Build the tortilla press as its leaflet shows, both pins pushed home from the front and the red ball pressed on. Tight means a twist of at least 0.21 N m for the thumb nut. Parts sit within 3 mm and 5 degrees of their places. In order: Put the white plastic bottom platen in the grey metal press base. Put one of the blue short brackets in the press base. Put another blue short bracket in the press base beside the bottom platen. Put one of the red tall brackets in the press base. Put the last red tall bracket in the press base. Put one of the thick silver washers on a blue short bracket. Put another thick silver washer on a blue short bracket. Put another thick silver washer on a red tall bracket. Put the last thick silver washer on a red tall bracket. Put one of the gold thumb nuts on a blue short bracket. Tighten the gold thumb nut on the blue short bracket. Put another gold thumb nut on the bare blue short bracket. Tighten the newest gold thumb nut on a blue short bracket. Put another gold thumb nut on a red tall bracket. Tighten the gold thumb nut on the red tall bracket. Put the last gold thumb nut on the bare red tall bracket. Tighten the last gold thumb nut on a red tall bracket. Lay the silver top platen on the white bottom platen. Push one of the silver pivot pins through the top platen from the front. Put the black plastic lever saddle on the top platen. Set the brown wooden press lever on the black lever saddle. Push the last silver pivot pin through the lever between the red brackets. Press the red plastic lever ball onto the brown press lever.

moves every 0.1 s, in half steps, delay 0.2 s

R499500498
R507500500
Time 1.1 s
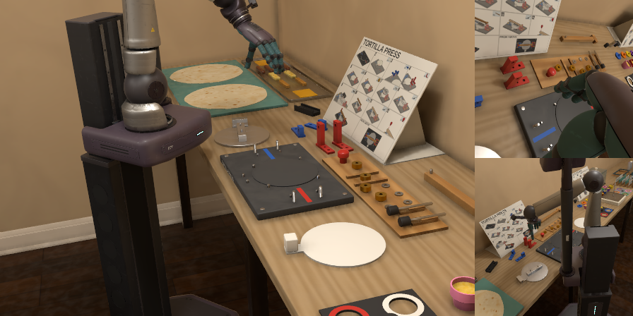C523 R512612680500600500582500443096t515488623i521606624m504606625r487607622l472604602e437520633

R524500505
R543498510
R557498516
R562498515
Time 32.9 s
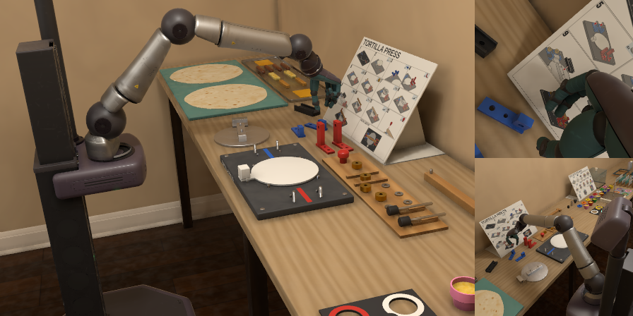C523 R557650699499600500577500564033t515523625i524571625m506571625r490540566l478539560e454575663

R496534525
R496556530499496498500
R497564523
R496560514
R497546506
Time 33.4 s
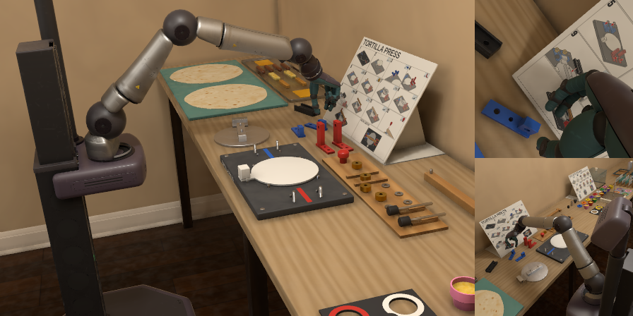C523 R557655702500600500576500565033t515523625i524571625m506571625r490540566l478539560e456577664

R498528501
hold
hold
Rt500506500i500496500m500495500
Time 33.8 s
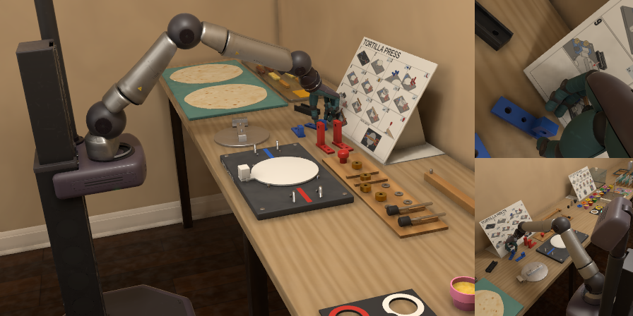C523 R557664704500600499576500565033t515523625i524571625m506571625r490540566l478539560e458579664

hold
Rm500495500
Rt500505500i500496500m500495500
R497498499t500504500m500495500
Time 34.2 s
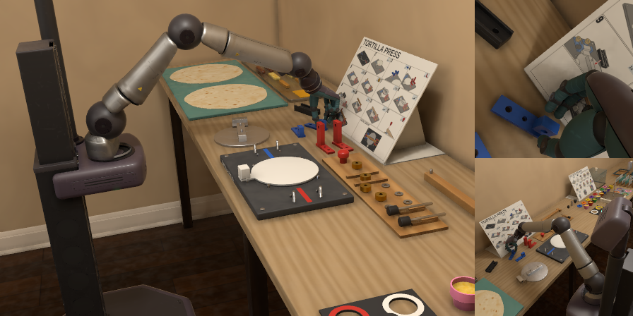C523 R557665704500600499576500565026t515527625i524568625m506568625r490540566l478539560e459579664

Rt500504500i500496500m500495500
Rt500505500i500496500m500495500
Rt500505500i500496500m500495500
Rt500503500i500496500m500495500
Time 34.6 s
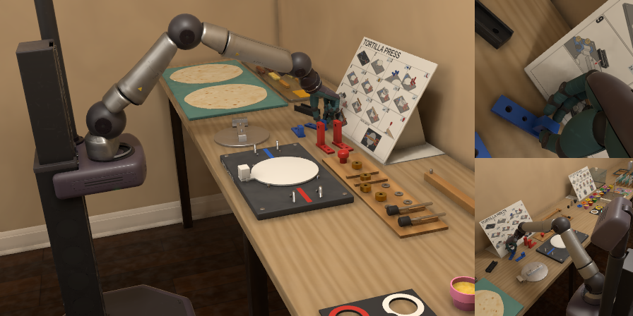C523 R557665704500600499576500565016t515532625i524564625m506562625r490540566l478539560e458579664

Rt500500499i500496500m500500499
Rt500503499i500501500m500498499
Rt500511497i500499499m500496498r500500499l501500499
Rt501517495i499496498m500492497r500500497l501500497
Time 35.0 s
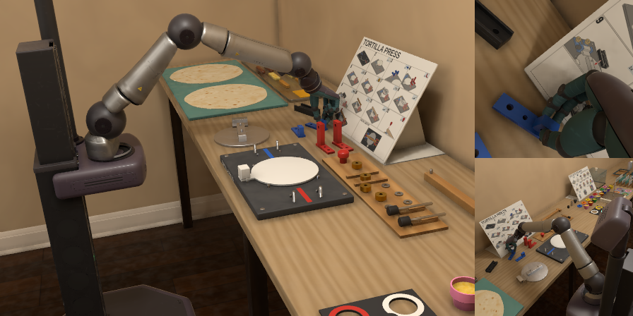C523 R557664704500600499576500565012t515533625i524560625m506559626r490540566l478539560e458579664

Rt502519493i499492497m499490496
Rt501518494m499490496r500500497
Rt501517494r500500497l500500498
Rl501500498
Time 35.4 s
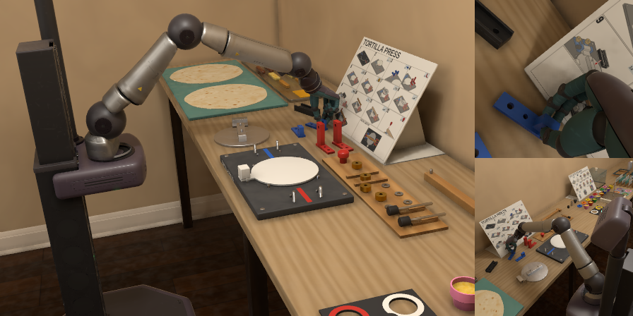C523 R557664704500600499576500565009t516536624i524561625m506559626r490540564l479539557e458579664

Rr500500497l501501498
Rr500500497l500501498
hold
R499494498r500501497l500500498
R499478498
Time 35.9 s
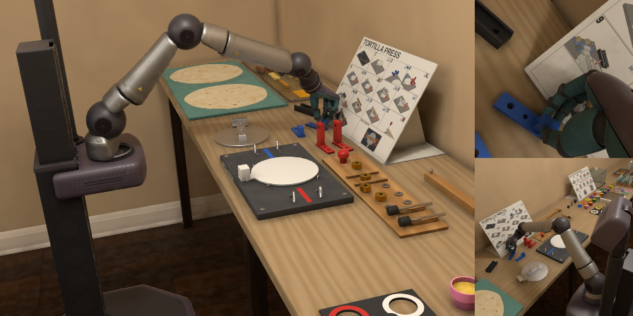C523 R557664704500600499576500565009t515536624i524560625m506559626r490540560l479540554e458579664

R498456497l500501498
R494426494502502499500
R487406482500506500500r499501499
R471402452501512502500
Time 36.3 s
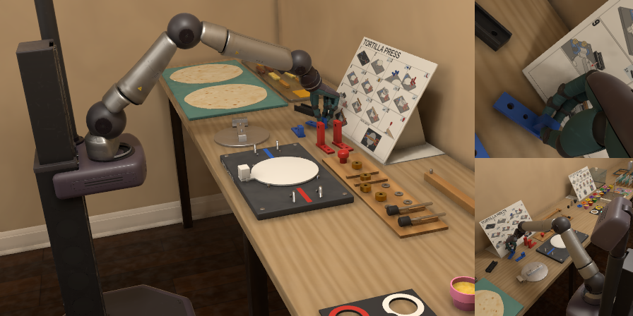C523 R557662704500600499576500565009t515536624i524560625m506559626r490541557l479541552e458578664

R452412417501516502500
R435440385500520500500r500502499
R426466370500522500500
R421488366500522500500
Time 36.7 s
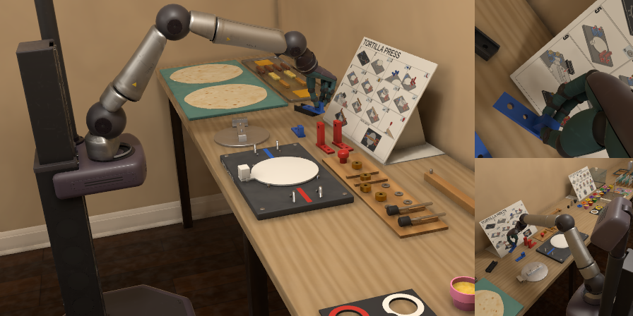C523 R553646698500600500579500561009t515536624i524560625m506559626r490541556l478541551e449571662

R421496366501522502500
R420500364500522500500
R421498366500522500500
R424500371498520501500
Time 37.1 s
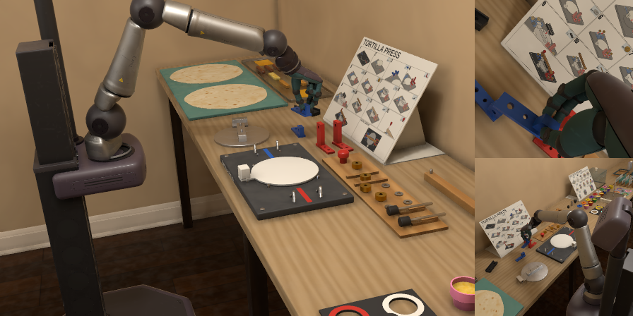C523 R540642675500600500587499550009t515536624i524560625m506559626r490543556l478542551e434561655

R430502381499518503500
R443516404499514503500
R458532430500512500500
R475542461
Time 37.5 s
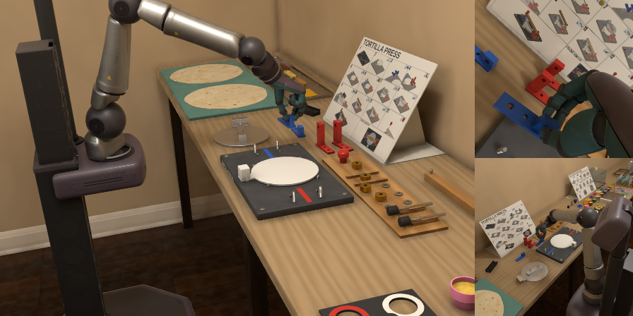C523 R527642653500600500592500539009t515536624i524560625m506559626r490543556l478542551e422557651

R488540484
R495528496
hold
hold
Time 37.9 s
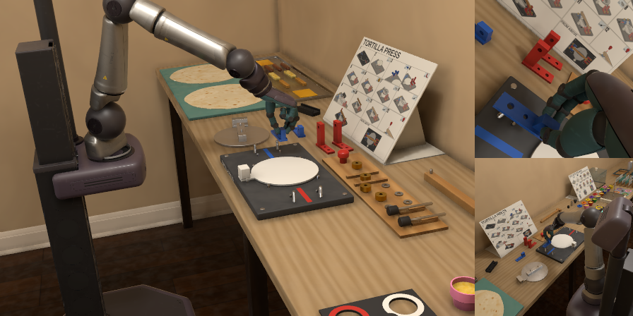C523 R522649644500600500594500534009t515536624i524560625m506559626r490543556l478542551e421556649

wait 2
R500502500
R502506499499500498500
R500512500
R499512498
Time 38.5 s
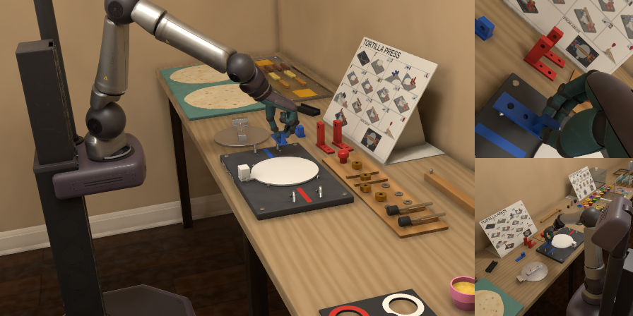C523 R522651644500600500594500534009t515536624i524560625m506559626r490543556l478542551e421557649

R497512499
R497508499
R498508501
R498506501t500517494i498492497
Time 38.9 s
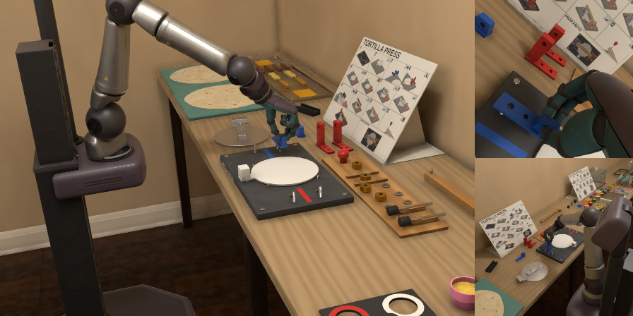C523 R522653644501600499594499534009t515536624i524560625m506559626r490543556l478542551e423557648

R498508501
R497510499
R497512499
R497512499
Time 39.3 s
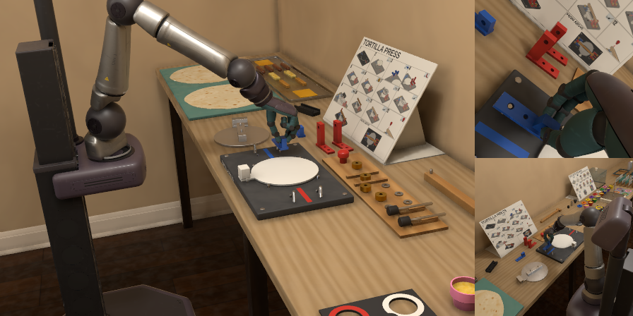C523 R522655644501600499594499534009t515536624i523560625m506559626r490543556l478542551e423557647

R497512499
R497512499
R497512499
R497512499
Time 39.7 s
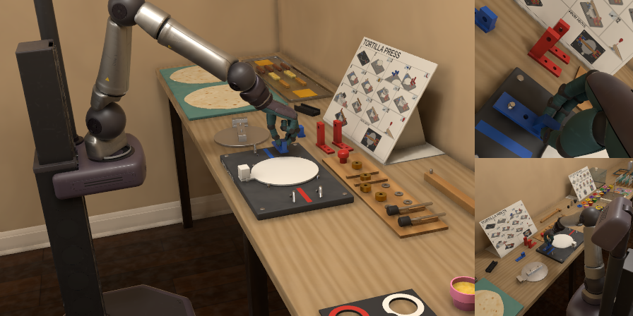C523 R522657644501600499594499534009t515536624i523560625m506559626r490543556l478542551e424558647

R499512498
R500512500
hold
R498504501
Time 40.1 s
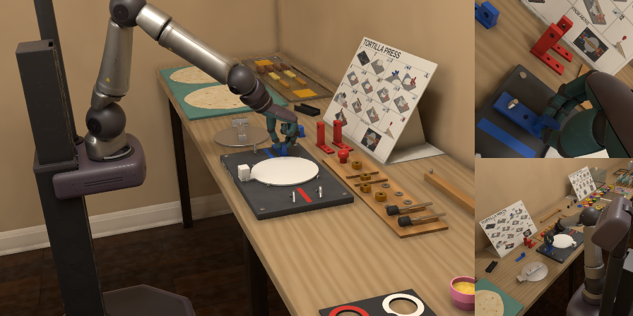C523 R522659644501600499594499534009t515536624i523560625m506559626r490543556l478542551e425558646

R497498499
hold
hold
hold
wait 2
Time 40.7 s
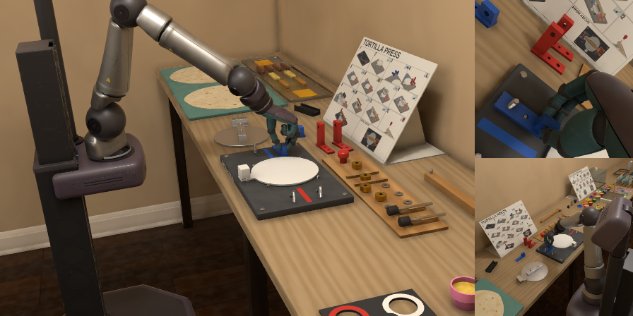C523 R522660644501600499594499534009t515535624i524560625m506559626r490543556l478542551e425558646

Rt500510497i500495499m500494497
Rt500502500i500499500m500499500
Rt500498500i500502500m500502500
Rt500497500i500504500m500504500
Rt500491500i500508500m500509500r500499501l500499501
Rt500488499i500512500m500512499r500499502l500499504
Rt500491500i500506501m500508500r500498506l500499503
Rr500499504l501499506
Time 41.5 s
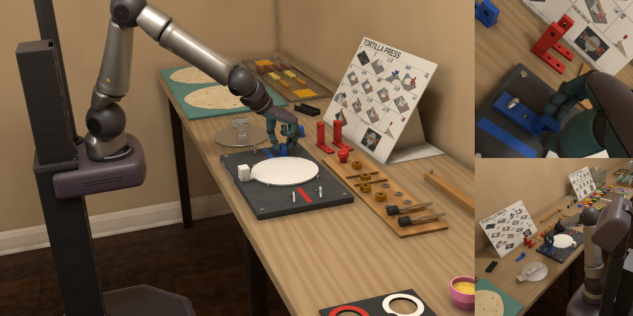C523 R522660644501600499594499534022t515529625i523566625m506566626r490542556l478541552e425558646

Rt500499500i500499500r500497504l501499504
Rr500498503l501499504
Rr500499503
Ri500501500
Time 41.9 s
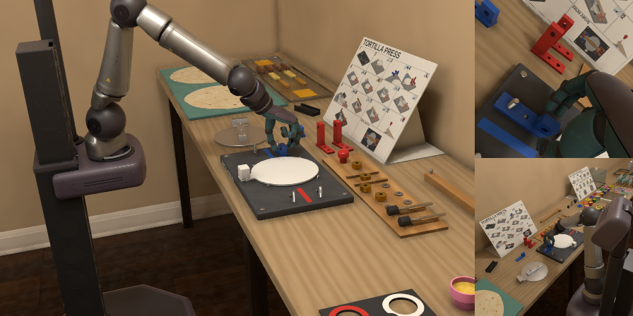C523 R522660644501600499594499534034t515522624i523571625m506571626r490540562l479539558e425558646

Rr500500502
Rr500501502
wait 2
R498476501
R500454509
R511446540500504500500
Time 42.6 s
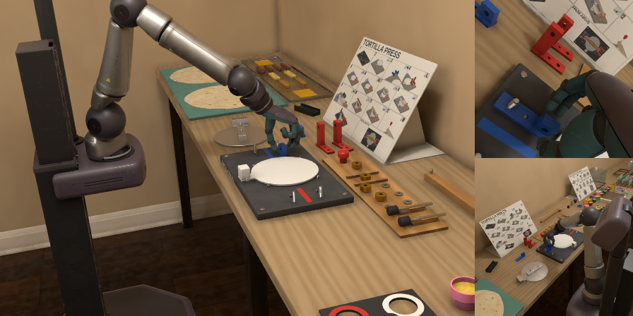C523 R522660644501600499594499534034t515522624i523571625m506571626r490540566l479539559e425558646

R523458577500506500500
R536474615500510500500
R544484634500510500500
R544490638500512500500
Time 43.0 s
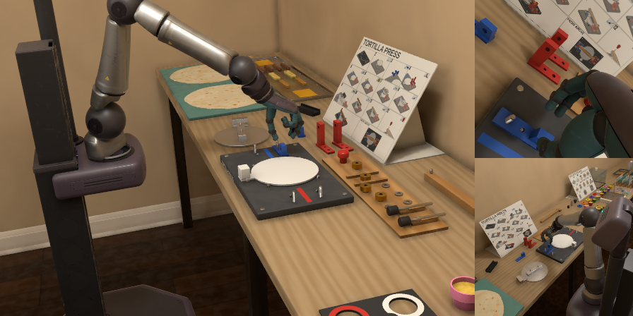C523 R524652649501600500595499532034t515522624i523571625m506571626r490540566l479539559e423557650

R541492633500510500500
R536494615500510500500
R530492598502508499500
R523496572
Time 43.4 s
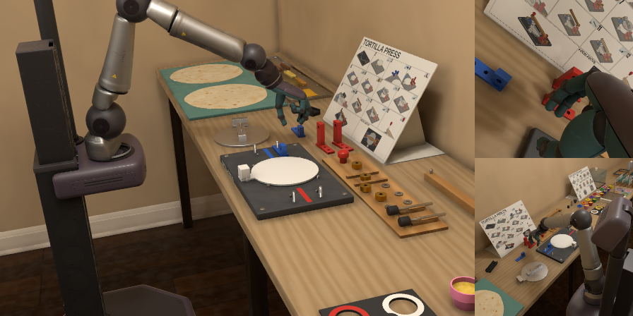C523 R532651672500600499596500526034t515522624i523571625m506571626r490540566l479539559e427558660

R516496553502504499500
R508498530
hold
hold
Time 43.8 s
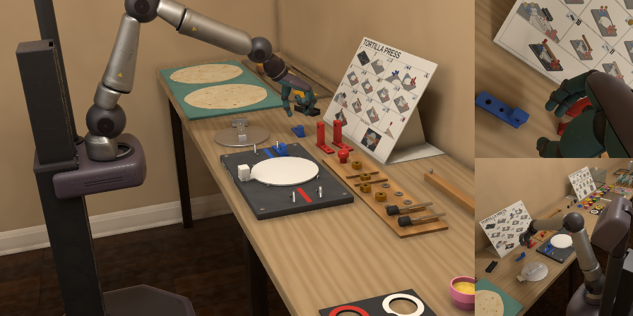C523 R536650687500600500597500523034t515522624i523571625m506571626r490540566l479539559e431560668

hold
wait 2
R503518510
R506538519498502501500
R508562526
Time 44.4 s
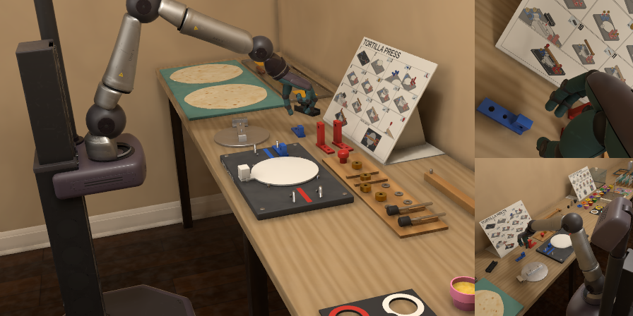C523 R537650689500600500597500522034t515522624i523571625m506571626r490540566l479539559e431560669

R505568520
R501562511
R500546504
R500528500
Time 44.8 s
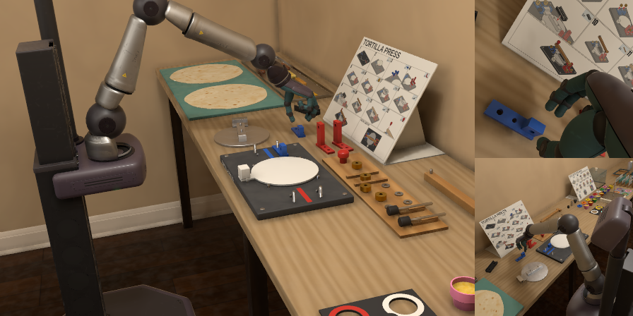C523 R538658692500600499598500521034t515522624i523571625m506571626r490540566l479539559e436563672

hold
hold
Rt500505500i500496500m500494500
hold
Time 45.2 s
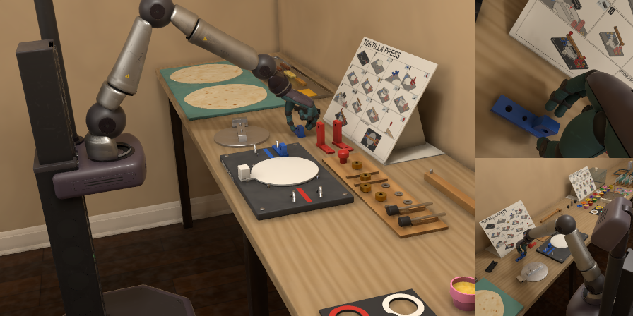C523 R539665693500600499598500521034t515522624i523571625m506571626r490540566l479539559e439565673

Ri500495500m500494499
Rt500504500i500495500m500494499
Rt500504500i500496500m500495500
Rt500504500i500495500m500496500
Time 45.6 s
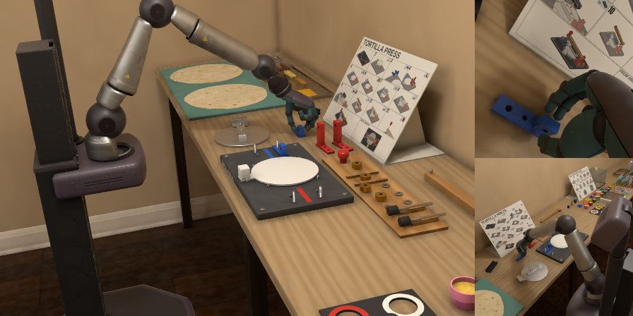C523 R539665693500600499598500521025t515527624i523567625m506566625r490540566l479539559e439565673

Rt500504500i500495500m500496500
Rt500504500i500495500m500495500
Rt500504500i500495500m500495500
Rt500499500i500495500m500501500
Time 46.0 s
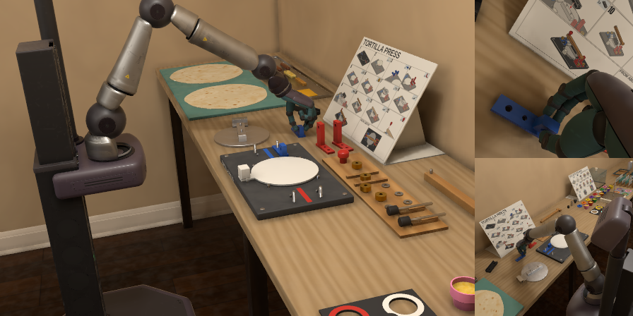C523 R539665693500600499598500521014t515531624i523561625m506560625r490540566l479539559e439565673

Rt500503499i500499499m500498499
Rt501511497i499497498m500495498r500500498l500500499
Rt502518494i499495497m500492496r500500497l500500497
Rt502519494i499493497m500492496l501500497
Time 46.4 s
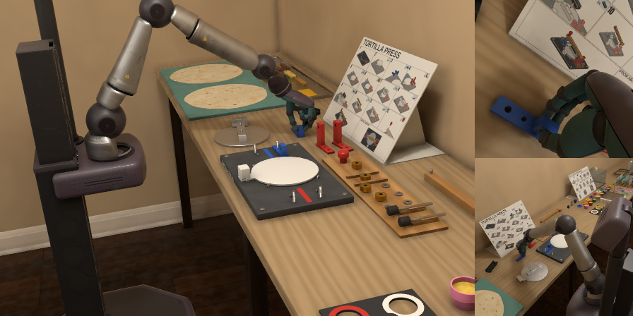C523 R539665693500600499598500521012t515531625i524558626m506559625r490540566l479539559e439565673

Rt501517494i499492497r500500497
Rr500500497l501501498
Ri498492498l500500498
Rr500500497l500500498
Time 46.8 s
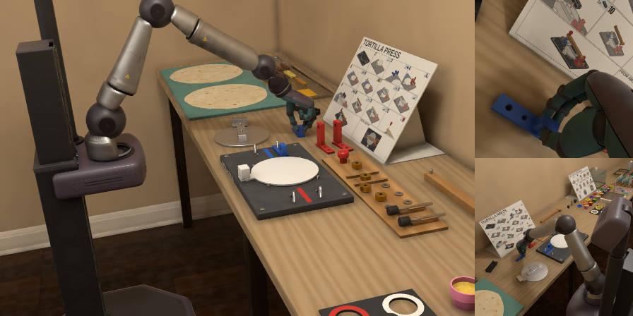C523 R539665693500600499598500521009t516534624i524558625m507558625r490540563l479539556e439565673

Rm499491496l500500498
Rr500501497l500501498
R497494499
R497478499
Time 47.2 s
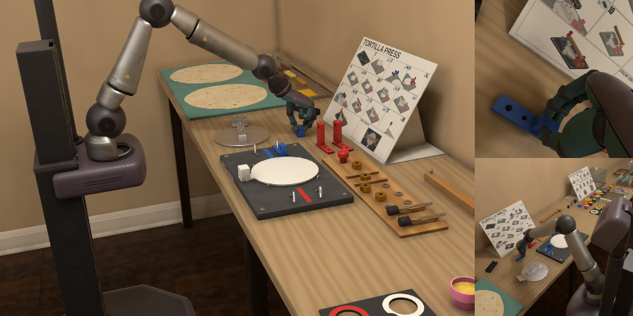C523 R539665693500600499598500521009t515534624i523558625m507558625r490540559l479539554e439565673

R498456497r499501499l500501499
R494426490
R485408474503498501500
R463412438r500501499l500501499
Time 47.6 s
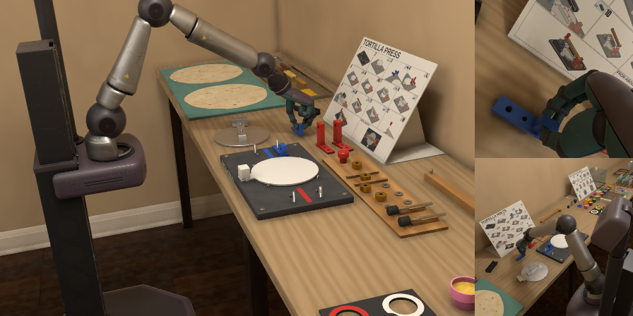C523 R539662693500600499598500521009t515534624i523558625m507558625r490541557l479541552e438564673

R442432402500496500500
R424460375500494500500
R416480366500492500500
R414492362
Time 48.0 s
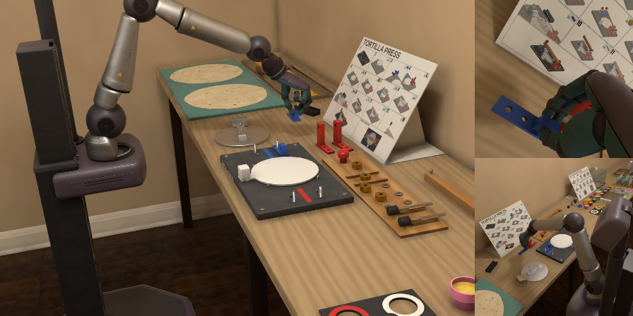C523 R534648684500600500597500522009t515534624i523558625m507558625r490542556l478542551e428558666

R417496363500494500500
R420496368500494500500
R424498375500494500500
R434504393
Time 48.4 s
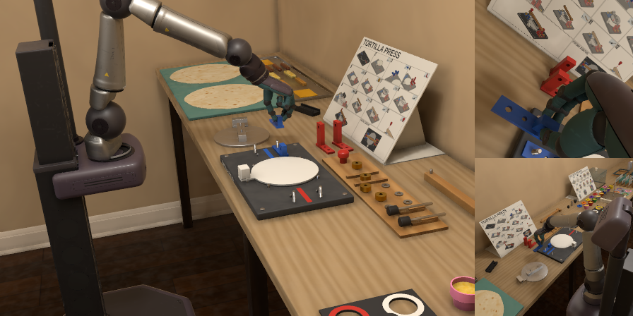C523 R519645661500600500597500526009t515534624i523558625m507558625r490542556l478542551e415554658

R447512415500496500500
R468524447
R483532475
R494526494
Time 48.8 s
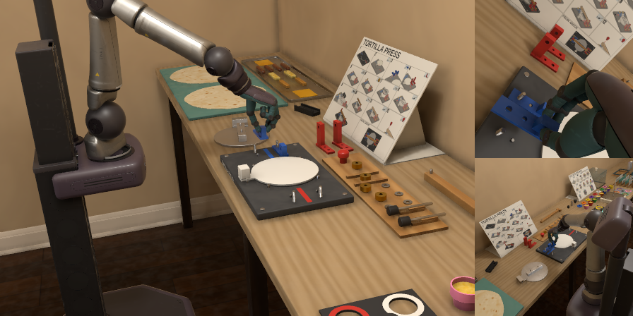C523 R508646642501600500596499529009t515534624i523558625m507558625r490542556l478542551e408553655

R497514499
hold
hold
hold
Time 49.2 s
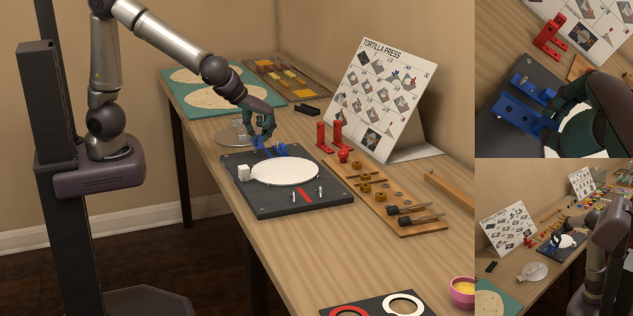C523 R506650639500600500596500529009t515534624i523558625m507558625r490542556l478542551e410553654

R500502500502500499500
R502506499506500499500
R502510499508500498500
R501512497
R499512498
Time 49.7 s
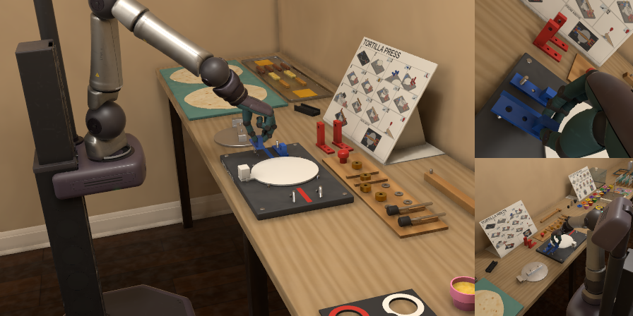C523 R506651639501600502596499529009t515534624i523558625m507558625r490542556l478542551e410553653

R497510499
R498508501
R498508501
R498508501
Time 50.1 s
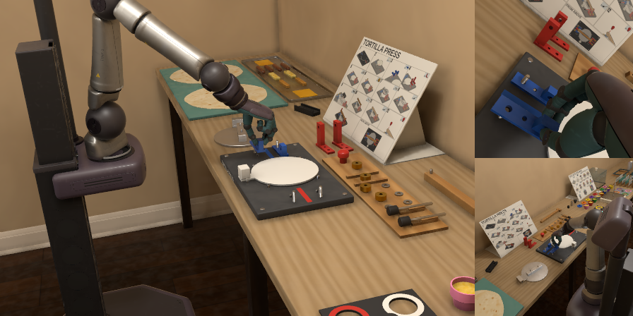C523 R506653639501600504596498529009t515534624i523558625m507558625r490542556l478542551e412554652

R498510501
R498512501
R497512499
R497512499
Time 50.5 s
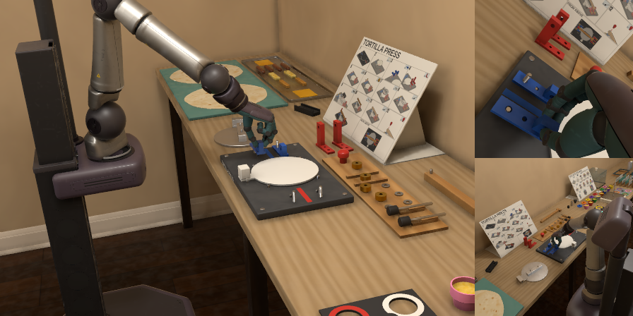C523 R506655639501600504596498529009t515534624i523558625m507558625r490542556l478542551e413554652

R497512499
R498514501
R500514500
R500512500
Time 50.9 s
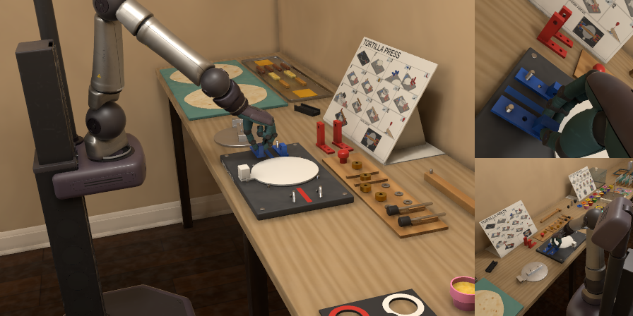C523 R506658639501600504596498529009t515534624i523558625m507558625r490542556l478542551e414554651

R499512498
R497510499
hold
R498498501
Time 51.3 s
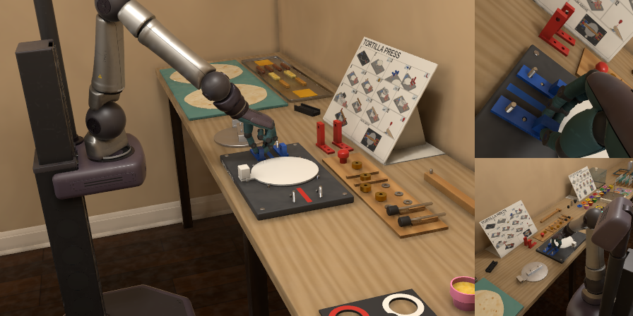C523 R506660639501600504596498529009t515534624i523558625m507558625r490542556l478542551e415555650

hold
hold
hold
hold
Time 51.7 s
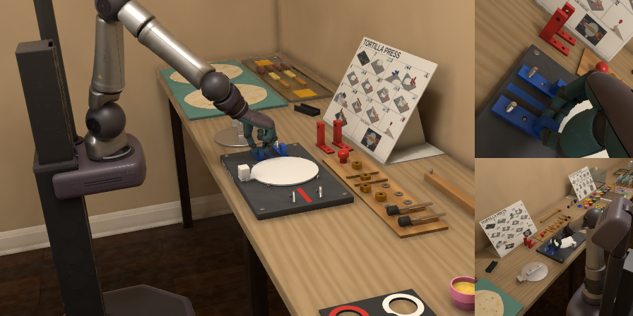C523 R506660639501600504596498529009t515534624i523558625m507558625r490542556l478542551e415555650

R499500498
Rt501513496i499494498m499493497r500501500
Rt500505499i500498499m500497499
Rt500499500i500501500m500501500r500499500
Rt500497500i500503500m500503500r500499500
Rt500496500i500505500m500505500
Rt500488500i500513500m500514500r500498502l500500502
Rt500491500i500511500m500511500r500499506l501498505
Ri500507500r500499506l501497505
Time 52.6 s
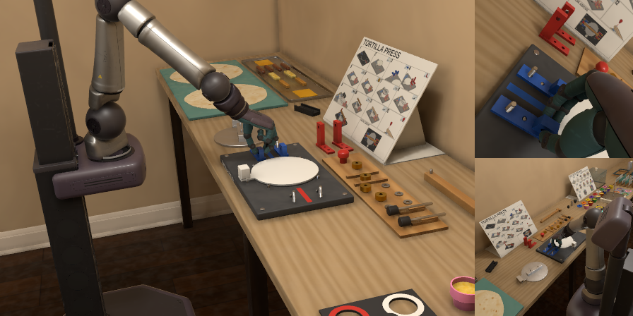C523 R506660639501600504596498529022t515528624i524565625m507564625r490541557l478542551e415555650

Rt500499500l501498505
Rr500500502l500500503
Rr500500502l500500502
Rr500500502l500500502
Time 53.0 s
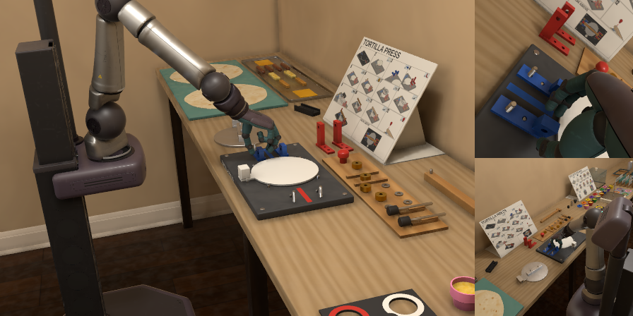C523 R506660639501600504596498529035t515522624i523571625m507571625r490540563l479539557e415555650

Rr500500502
Rr500500502
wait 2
R498478501
R502458503t500504500i500496500m500496500
R525442516t500505499i500498499m500498499
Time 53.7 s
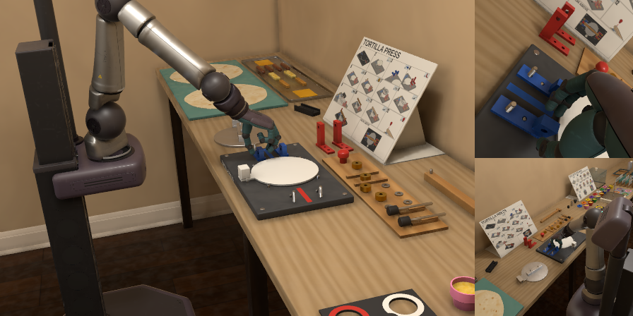C523 R506660639501600504596498529034t515522624i523571625m507572625r490540566l479539559e415555650

R551442533500498500500t500504500i500497500m500497500
R584450551498496501500t500505499i500498499m500498499
R603460563t500500501i500499501m500499501
R616464570496496500500t500505499i500498500m500498500r500500499
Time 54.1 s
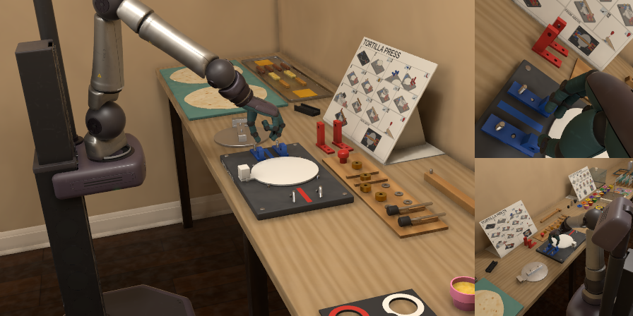C523 R512651642501600504595498530027t515526624i523568625m507569625r490540566l479539559e414554652

R617466572t500498500i500501500m500501500r499500500
R612468567497496499500i501500500m499500500r500500501
R602470562i500501500r500500501
R587474552497498499500
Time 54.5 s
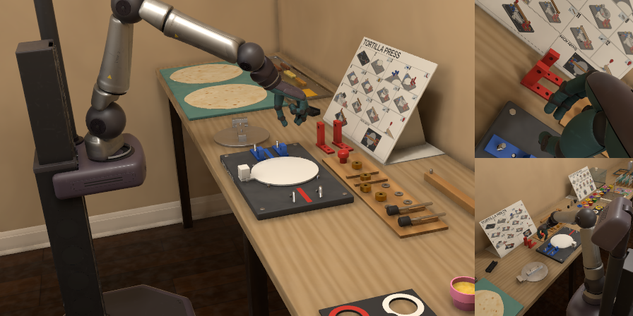C523 R531645654500600502595499532024t515528624i524567625m507567625r490540566l479539559e425557654

R571478544
R555484536497498499500m501500500
R540488526
R522492515i500499500
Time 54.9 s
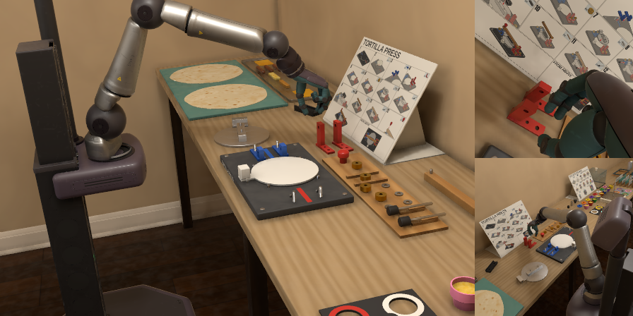C523 R547641663500600500594500533027t515526624i524568625m506568625r490540566l479539559e436562657

hold
hold
hold
R501518511
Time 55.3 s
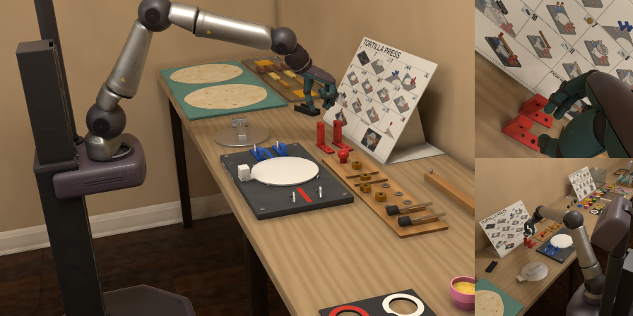C523 R551639666500600500594500534026t515526624i523567625m507568625r490540566l479539559e441565658

R505538520
R505562525
R505568520
R501562511
R500546504502500499500
